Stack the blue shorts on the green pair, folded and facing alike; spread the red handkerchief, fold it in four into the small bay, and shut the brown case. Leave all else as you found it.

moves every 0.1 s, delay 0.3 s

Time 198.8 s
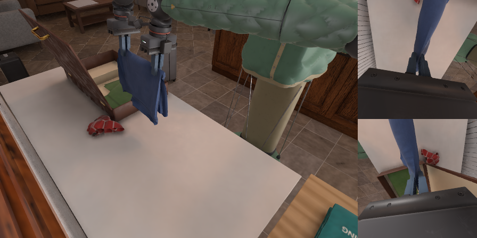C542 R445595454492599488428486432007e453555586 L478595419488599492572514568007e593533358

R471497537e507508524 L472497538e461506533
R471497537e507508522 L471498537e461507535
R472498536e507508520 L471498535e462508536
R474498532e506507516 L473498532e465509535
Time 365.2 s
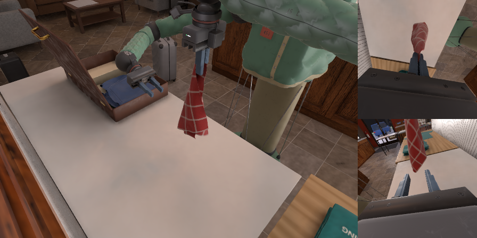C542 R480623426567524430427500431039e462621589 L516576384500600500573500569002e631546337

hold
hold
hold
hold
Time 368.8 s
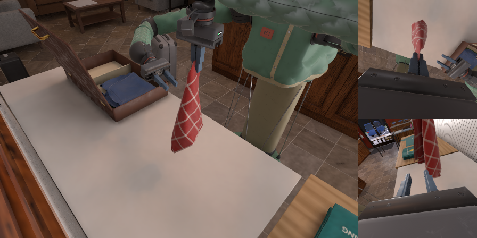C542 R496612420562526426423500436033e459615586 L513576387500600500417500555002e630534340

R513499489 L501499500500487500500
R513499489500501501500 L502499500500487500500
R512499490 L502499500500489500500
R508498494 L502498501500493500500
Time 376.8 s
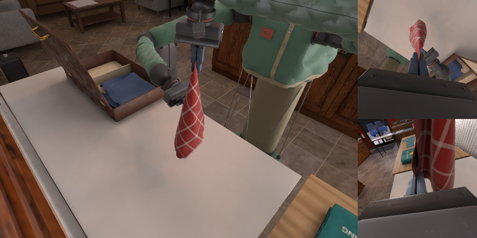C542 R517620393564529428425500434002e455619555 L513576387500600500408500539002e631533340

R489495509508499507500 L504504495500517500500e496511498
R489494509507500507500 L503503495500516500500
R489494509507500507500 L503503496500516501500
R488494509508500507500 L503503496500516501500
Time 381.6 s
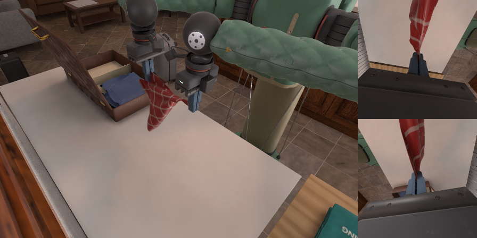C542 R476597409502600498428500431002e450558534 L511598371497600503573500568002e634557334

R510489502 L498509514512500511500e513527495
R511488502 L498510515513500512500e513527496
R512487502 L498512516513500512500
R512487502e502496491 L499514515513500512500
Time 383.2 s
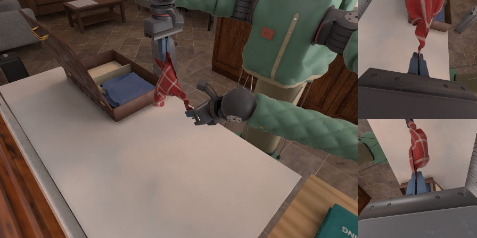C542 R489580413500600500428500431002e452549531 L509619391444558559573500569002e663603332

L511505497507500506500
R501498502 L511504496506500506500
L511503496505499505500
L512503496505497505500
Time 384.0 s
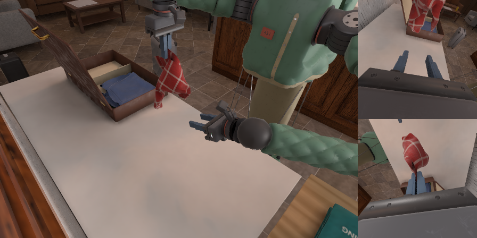C542 R490579414500600500427500431002e452548532 L517624388434536566570500571045e680617336

L510501497503493503500
hold
hold
hold
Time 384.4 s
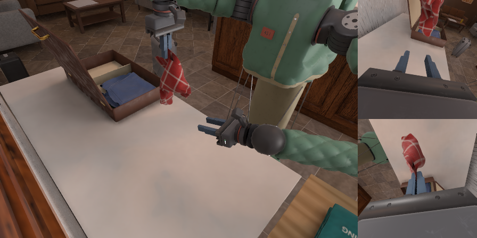C542 R490579414500600500427500431002e452548532 L523626385423527558560500580040e691618338

hold
hold
hold
R501498502
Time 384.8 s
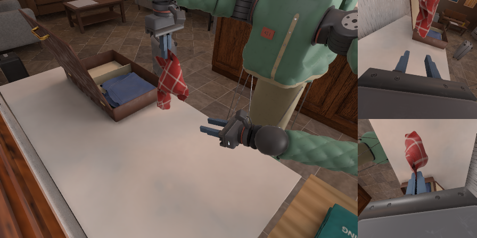C542 R490579414500600500427500431002e452548532 L523626385422527557559500581040e691618338

L499498502
R499498504 L498498503
hold
L499499503
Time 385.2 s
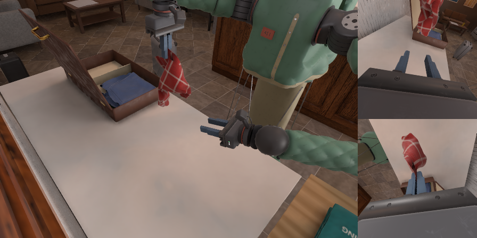C542 R490579414500600500427500431002e452548532 L523626385422527557559500581040e691618338

hold
hold
hold
hold
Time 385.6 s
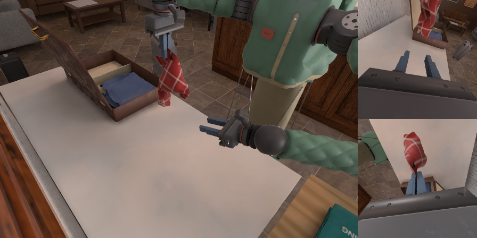C542 R490579414500600500427500431002e452548532 L523626386422527557559500580040e690618338

hold
hold
hold
hold
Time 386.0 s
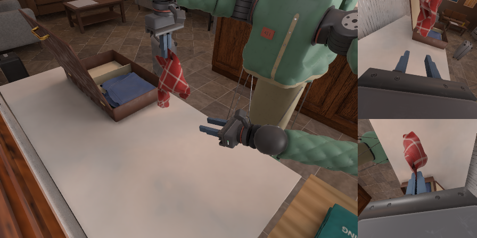C542 R490579414500600500427500431002e452548532 L523626386422527557559500580040e690618338

hold
hold
hold
hold
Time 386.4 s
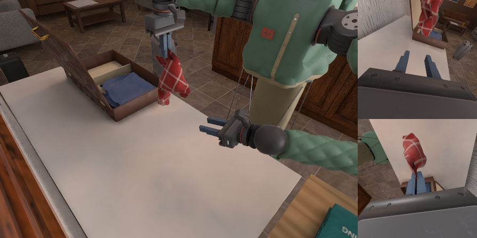C542 R490579414500600500427500431002e452548532 L523626386422527557559500580040e690618338

hold
hold
hold
hold
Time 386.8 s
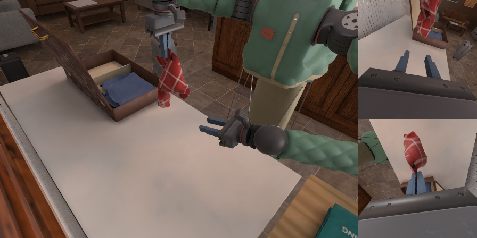C542 R490579414500600500427500431002e452548532 L523626386422527557559500580040e690618338

hold
hold
hold
hold
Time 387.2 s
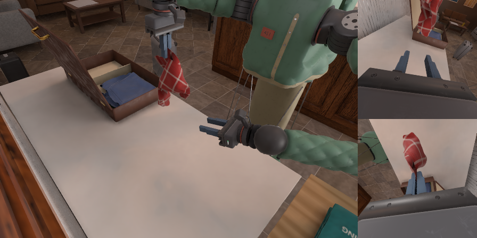C542 R490579414500600500427500431002e452548532 L523626386422527557559500580040e690618338

hold
hold
hold
hold
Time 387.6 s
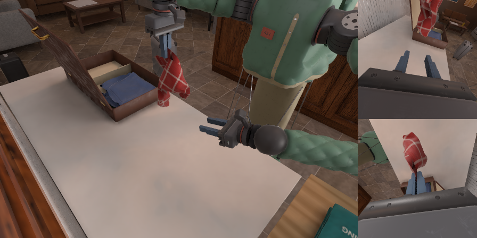C542 R490579414500600500427500431002e452548532 L523626386422527557559500580040e690618338

hold
hold
hold
R502498500500505500500 L499499506499496500500
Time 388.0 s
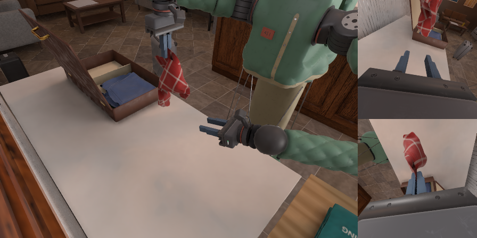C542 R490579414500600500427500431002e452548532 L523626386422527557559500580040e690618338

R504497498500511500500e502495492 L498499511499492500497
R505496497500513500500e502495491 L498499514499490500500
R505496497500513500500 L499499514499489500500
R504497497500512500500 L499500512499490500500
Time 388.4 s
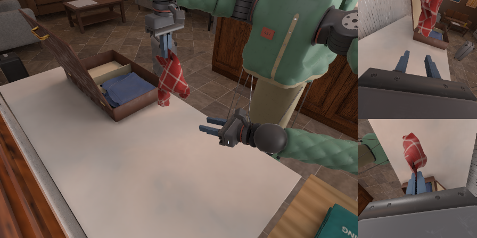C542 R490579413500600500423500437002e452547532 L522626387419527553555501584037e691615337

R503497497500511500500 L498499511499492501500e492493497
R503497498499511500500 L498500513500492501500e494513502
R504497497499512500500 L498500514500491502500e495534509
R504496497500512500500 L499499514500491502497
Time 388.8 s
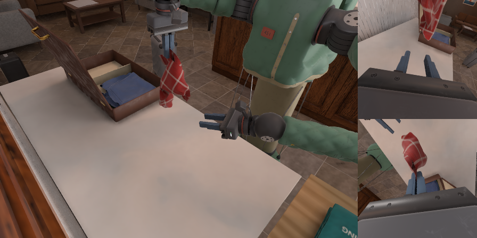C542 R492578412500600500413500451002e453545530 L521626392413527541543502590037e691607335

R505496497500512500500 L499499513501490503500
R505497497500513500500 L498499513501490504496
R504497497500514500500 L498499514501490504500
R504496497500514500500 L498498514501490504500
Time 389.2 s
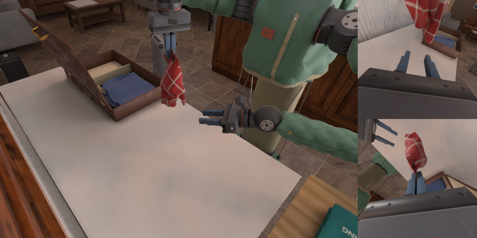C542 R494577410500600500406500467002e453544528 L521626397408524529531502595034e690624340

R504497497499513500500 L498498514501490505500
R505497497499513500500 L498498513501490506500
R505496497500513500500e503495491 L499498514501490506500
R505496496500513500500 L499499514502490506497
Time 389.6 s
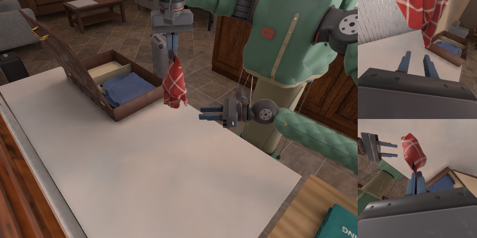C542 R495576408500600500401500486002e454542525 L520626402403519516517502599033e688646351

R504496496500513500500 L499498514502491507500
R504498497500512500500 L499499512502493506500
R502497499500507500500 L499498507501495504500
R501498501
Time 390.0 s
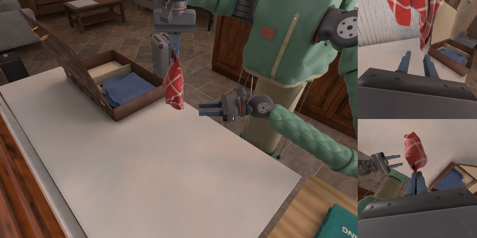C542 R497575406500600500400500505002e455540523 L519626407401510503503501600030e684667367

hold
L501499501
hold
hold
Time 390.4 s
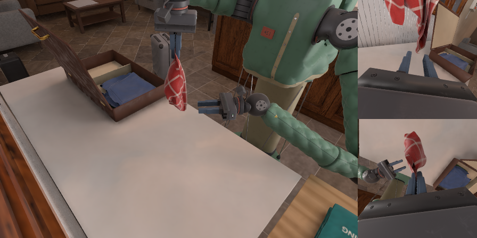C542 R498575405500600500401500511002e455539523 L519626408400506499499500600030e683673373

hold
R501499501500501500500
hold
hold
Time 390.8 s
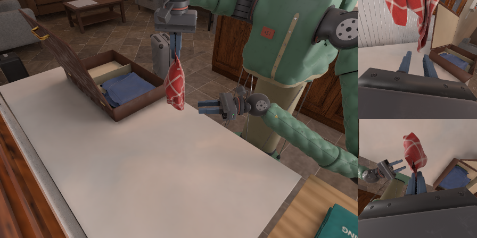C542 R498575405500600500401500511002e455539523 L519626408400506499499500600030e683673373

hold
hold
hold
hold
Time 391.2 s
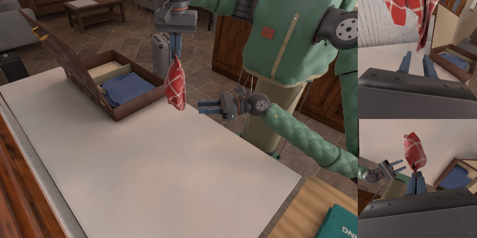C542 R498575405500600500401500512002e456539523 L519626408400506499499500600030e683673373

hold
hold
hold
hold
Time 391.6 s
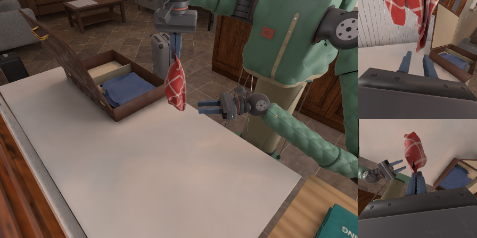C542 R498575405500600500401500512002e456539523 L519626408400506499499500600030e683673373

hold
hold
hold
hold
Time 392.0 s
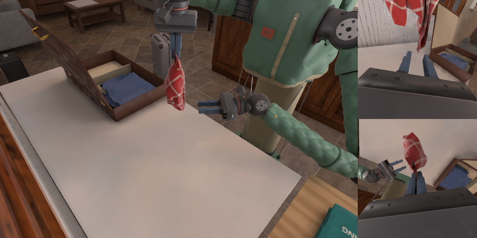C542 R498575405500600500401500512002e456539523 L519626408400506499499500600030e683673373

hold
hold
hold
hold
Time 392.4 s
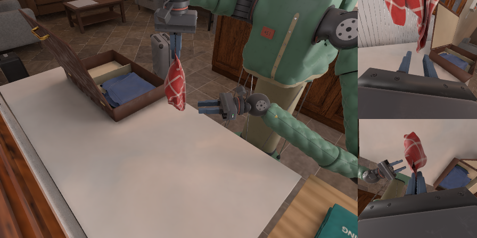C542 R498575405500600500401500512002e456539523 L519626408400506499499500600030e683673373

L492496502500498500497
L483494502500497501496
L480494502500497501500e471510507
L481495501499497501500e474507505
L483496501e477504503
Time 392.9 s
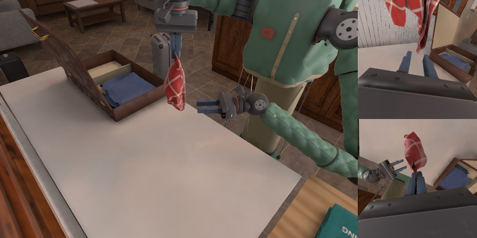C542 R498575405500600500401500512002e456539523 L516625409400506497497499600026e678675375

L483497500e480501501
L485499500e482500500
R501498501 L486499500500500500497e484500500
L488499500e486500500
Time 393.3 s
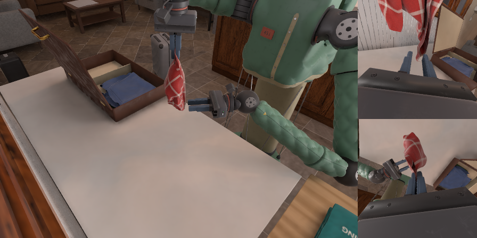C542 R498575405500600500401500512002e456539523 L508624408400505494494500600026e669678376

L491499500e489499499
L493499501e491499498
L495499501500500500495e493499499
L497498500e494498499
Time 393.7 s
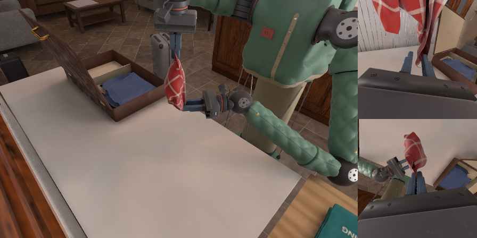C542 R498575405500600500401500512002e456539523 L502624408400505494494500600023e664678377

L498499500500500500495e496498499
L498499501e495499499
L498499501500500501495e495499499
L498498500
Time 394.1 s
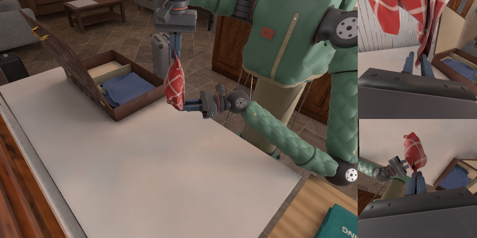C542 R498575405500600500401500512002e456539523 L500624408400505494494500600013e662678377

L499498500500500500500
hold
hold
L501499501500500500495
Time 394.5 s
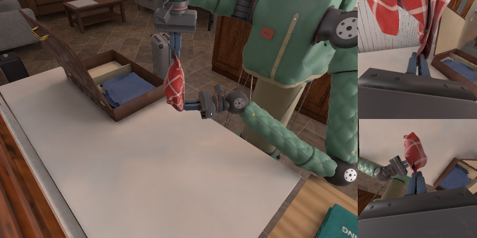C542 R498575405500600500401500512002e456539523 L499624408400505494494500600006e661678377

L500499501
hold
hold
hold
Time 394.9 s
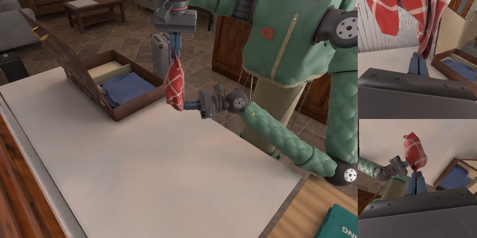C542 R498575405500600500401500512002e456539523 L499624408400505494494500600002e661678377

hold
hold
L502499499
hold
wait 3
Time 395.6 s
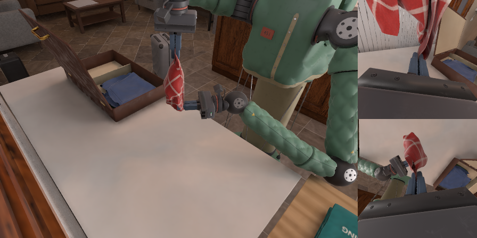C542 R498575405500600500401500512002e456539523 L499625407400505494494500600002e661678376

hold
hold
R497500506498498498500 L506496495500502495500
R492503510496496497500 L511493489501505490500
R489504513494495495500 L513491486501507488500
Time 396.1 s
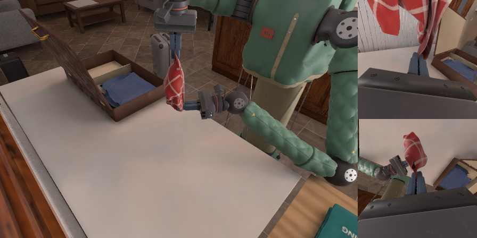C542 R498575405500600500401500512002e456539523 L499625407400505494494500600002e661678376

R490505512494495495500 L512491486500507487500
R491505512493495495500e493517521 L512490486499507487500
R492506511493494495500e494517520 L512489487499507487500
R493507511493494495500 L511489488499507487500
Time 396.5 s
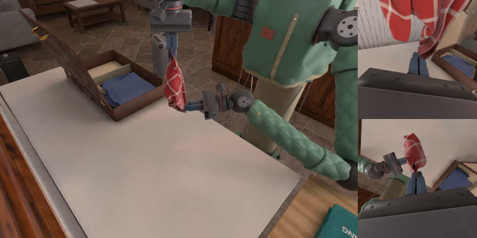C542 R494577409506600493400507505002e452545531 L504622402402520502502499600002e665661360

R494507509493494495500 L510489489498507487500
R494507508493494494500 L509487489498508487500
R494508507492494494500 L509487490498508487500
R496508506492494495500 L508487492497508488500
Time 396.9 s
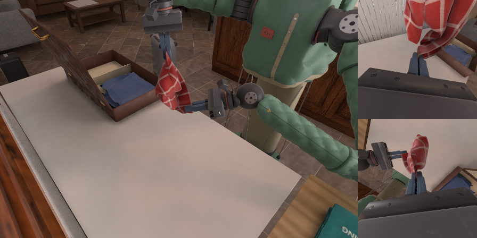C542 R491580413513598485401513497002e450551541 L508619397407535509510500600002e668640345

R497508506491494495500 L507486492497508488500
R498509505491494495500 L506485494497508488500
R498509504490494495500 L504485494496508487500
R499511503489493494500 L504483493495509486500
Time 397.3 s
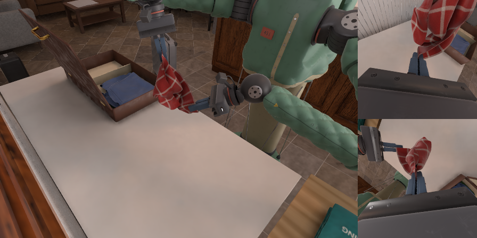C542 R488584415522595476403519486002e449559550 L511614393416552518521500598002e667623338

R499512502489493494500 L504482493495510485500
R499512502489493495500e500522513 L504482494494510485500
R500512502488493495500e500522514 L504482494494510485500
R501512502488494495500 L504482494493509485500
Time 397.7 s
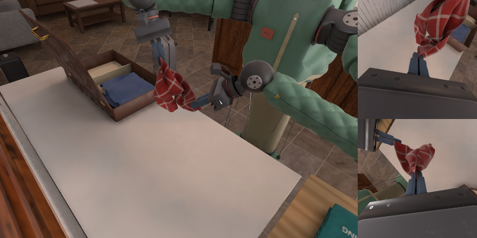C542 R487588417532588465407524474002e448569558 L513608390430568524533500595002e661611334

R501513501488494495500 L504481494493509485500
R501513501488494495500 L504481494492509486500
R501512500487494496500 L504480495492509486500
R503511499488495496500 L504480496491508487500e472469501
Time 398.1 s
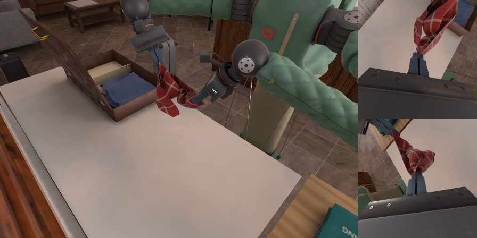C542 R487594417542579455411526461002e448577566 L514601387450583525546500589002e650598332

R504510499488495497500 L504480497490508488500e471471503
R506510497489495497500 L504479498489507488500e471470504
R507509494489496497500 L503479500489507488500e469471506
R509510492489496498500e502520495 L501479499488507488500e472462507
